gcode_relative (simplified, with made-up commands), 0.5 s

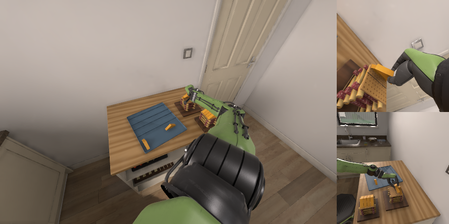R 426 -773 160, 12 -57 -81, 79 -44 42, 7, tips 15 30 124, 15 61 125, 7 44 65, -10 42 57. Base. Head -52 46. Camera 99 -64 732, 43 -55 -72, -79 -61 0

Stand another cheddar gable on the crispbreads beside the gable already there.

G91 G1 X1.0 Y0.9 Z-18.4 A0.6 B0.7 C-0.2 S0.0
